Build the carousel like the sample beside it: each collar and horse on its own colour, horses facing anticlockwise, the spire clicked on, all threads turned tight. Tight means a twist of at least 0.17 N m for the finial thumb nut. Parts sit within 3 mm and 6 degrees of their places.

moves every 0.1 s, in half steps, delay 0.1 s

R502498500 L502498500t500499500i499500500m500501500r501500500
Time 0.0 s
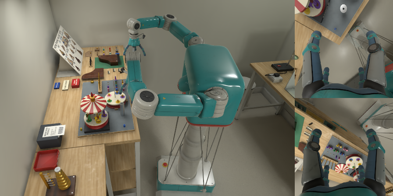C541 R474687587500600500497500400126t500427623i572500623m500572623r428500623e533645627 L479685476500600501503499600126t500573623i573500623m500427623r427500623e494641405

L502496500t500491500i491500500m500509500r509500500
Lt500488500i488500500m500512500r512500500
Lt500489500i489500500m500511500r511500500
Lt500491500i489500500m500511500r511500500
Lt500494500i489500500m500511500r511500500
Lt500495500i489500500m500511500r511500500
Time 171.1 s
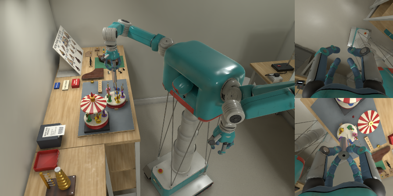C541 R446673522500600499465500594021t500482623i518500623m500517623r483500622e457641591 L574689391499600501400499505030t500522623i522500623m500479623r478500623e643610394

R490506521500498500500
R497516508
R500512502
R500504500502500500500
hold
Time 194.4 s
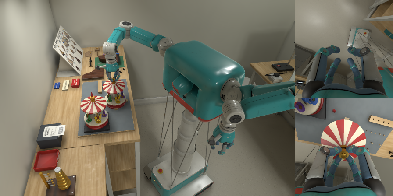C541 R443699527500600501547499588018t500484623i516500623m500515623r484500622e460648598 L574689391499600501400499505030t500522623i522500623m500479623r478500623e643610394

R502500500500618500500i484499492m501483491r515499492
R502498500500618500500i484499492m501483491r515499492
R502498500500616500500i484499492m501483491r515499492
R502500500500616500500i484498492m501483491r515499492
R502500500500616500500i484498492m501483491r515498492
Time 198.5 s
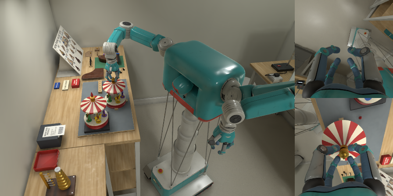C541 R443699527500600500422500563031t500478623i522500623m500522623r478500623e460648598 L574689391499600501400499505030t500522623i522500623m500479623r478500623e643610394

R500498502500392500500
R500498500500392500500
R500498500500392500500
R502498500500390500500
R502498500500390500500e500498500
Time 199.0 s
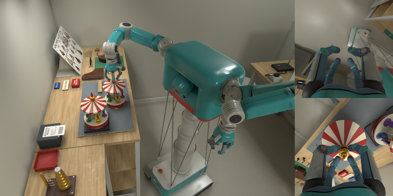C541 R443699527500600500406500466031t500478623i522500623m500522623r478500623e460650598 L574689391499600501400499505030t500522623i522500623m500479623r478500623e643610394

R502498500500394500500
R500496500500410500500
R500498500500430500500
R500498500500460500500
hold
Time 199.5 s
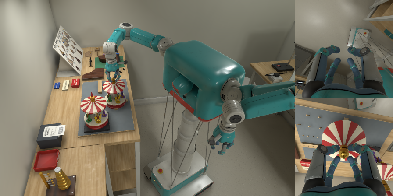C541 R443699527500600500460500408031t500478623i522500623m500522623r478500623e460650598 L574689391499600501400499505030t500522623i522500623m500479623r478500623e643610394

hold
hold
R502498502500504500500t500504500i495500500m500494500r504500500
R502498502500510500500
R502498500500526500500t500504500i495500500r504500500
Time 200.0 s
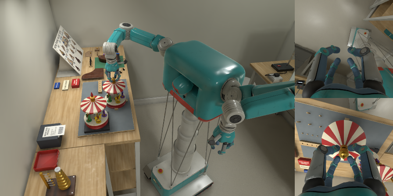C541 R443699527500600500461500408028t500479623i521500623m500520624r479500623e460650598 L574689391499600501400499505030t500522623i522500623m500479623r478500623e643610394

R500498500500544500500t500505500i494500499m500494499r504500500
R500498502500570500500i494500499m500499499r500500501
R502498502500596500500t500501500i498500499m500497499r501500500
R502498500500608502500t500504498i492500497m500491496r507500497
R500500500500608502500t500506496i488500494m500485493r512500494
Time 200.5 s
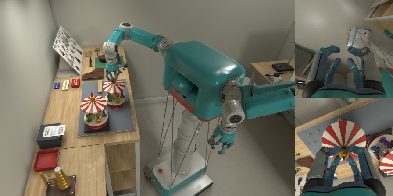C541 R443699527500600500414500449021t500483623i517500623m500518624r482500624e460650598 L574689391499600501400499505030t500522623i522500623m500479623r478500623e643610394

R500500502500608500500e502492502
R500498502500610500500m500487494r510500495
R500498502500610500500t500506497m500487494r510500495
R502498502498610500500t500508496i487500493m500485493r512500494
R502498502498610500500
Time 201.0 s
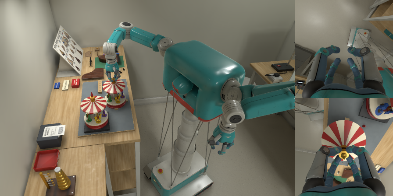C541 R443699527499600500411500546019t500484622i515500623m500516623r483500622e460649598 L574689391499600501400499505030t500522623i522500623m500479623r478500623e643610394

R502498502500610500500i486500493m500485492
R502496502500608500500t500509495i485500491m500483491r514500493
R502498502500610500500e502490500
R502498500500610500500i485500492
R502496500500610500500t500509496
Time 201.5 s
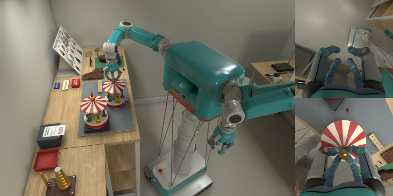C541 R443700527499600500494500600018t500484622i515500622m500516623r484500622e460648598 L574690391499600501400499505030t500522623i522500623m500479623r478500623e643610394

R502496500500608500500
R502496500500608500500
R502496500500608500500
R502498500498610502500
R502498500500610502500
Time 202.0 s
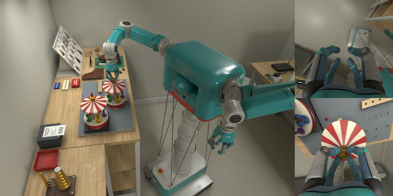C541 R443700527500600500582500558018t500484622i515500622m500516623r484500622e460647598 L574689391499600501400499505030t500522623i522500623m500479623r478500623e643610394

R502496500500610500500
R502498500500610500500e500492498
R502498500500610500500
R502498500500610500500
R500498500500610500500t500506497i490501495m501488494r509500496
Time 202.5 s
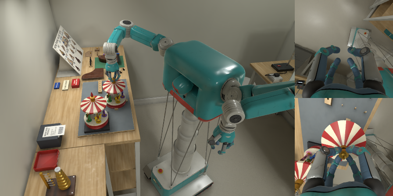C541 R443700527500600500592500460018t500484622i515500622m500516623r484500622e460646598 L574689391499600501400499505030t500522623i522500623m500479623r478500623e643610394

R500498500500610500500
R500498500500606500500
R500498500500592500500i490501495m501488494
R500498500500570500500
R500498500500540500500
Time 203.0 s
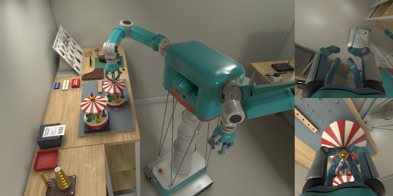C541 R443700527500600500523500403019t500484622i516500622m500516623r483500622e460646598 L574689391499600501400499505030t500522623i522500623m500479623r478500623e643610394

hold
hold
hold
R500496500500498502500t500503499i495500498m500494498r504500499
R500496500500496502500t500501500i499500500m500499500r501500500
R500498500500496500500t500498500i501500500m500501500r499500500
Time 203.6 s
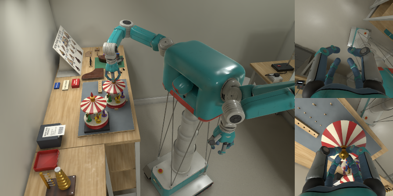C541 R443700527500600500512500401019t500484622i516500622m500516623r483500622e460646598 L574689391499600501400499505030t500522623i522500623m500479623r478500623e643610394

R500498500500494500500t500497500i503500500m500503500r497500500
R500498500500478500500t500497499i503500499m500503499r497500499
R500496502500456500500e502492500
R502496502500428500500t500499500m500502500
R502496500500404500500t500499500i502500500m500503500r498500500
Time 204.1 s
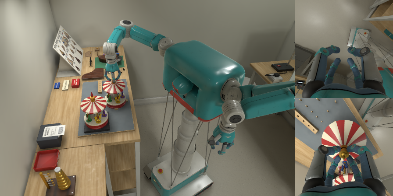C541 R443699527499600500530500405026t500480622i519500622m500519623r480500622e460645598 L574689391499600501400499505030t500522623i522500623m500479623r478500623e643610394

R502498500500392500500t500499501i502500501r499500501
R500498500500390500500t500498501i502500501r499500501
R502498500500390500500r499500501
R502498500500392500500
R500498500500390500500i501500500
